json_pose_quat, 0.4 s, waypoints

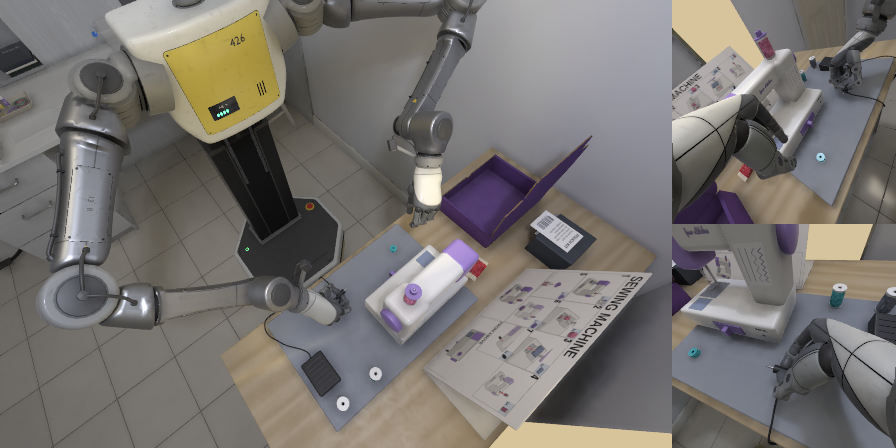R 557 -60 47, -28 58 -76, 96 10 -28, 0, tips 18 40 122, 19 61 123, 7 49 68, -11 47 60. L 548 199 167, -7 -12 -99, -84 55 -1, 13, tips 15 -30 134, 16 -71 135, 7 -46 80, -10 -43 71. Base. Camera 805 -187 901, -44 26 -86, 62 78 -8
{"right": {"position": [0.557, -0.060, 0.047], "rotation": [0.325, -0.662, -0.665, -0.115], "gripper": 0.000, "thumb": [0.018, 0.040, 0.122], "index": [0.019, 0.061, 0.123], "middle": [0.007, 0.049, 0.068], "ring": [-0.011, 0.047, 0.060]}, "left": {"position": [0.548, 0.199, 0.167], "rotation": [0.058, 0.474, -0.878, 0.039], "gripper": 0.013, "thumb": [0.015, -0.030, 0.134], "index": [0.016, -0.071, 0.135], "middle": [0.007, -0.046, 0.080], "ring": [-0.010, -0.043, 0.071]}, "base": [0.000, 0.000, 0.000]}

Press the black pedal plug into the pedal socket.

{"right": {"position": [0.558, -0.048, 0.046], "rotation": [0.334, -0.751, -0.550, -0.148], "thumb": [0.022, 0.074, 0.101], "index": [0.027, 0.030, 0.099], "middle": [0.007, 0.048, 0.068], "ring": [-0.011, 0.046, 0.061]}, "left": {"gripper": 0.012, "middle": [0.007, -0.047, 0.080]}, "base": [0.000, 0.000, -0.001]}
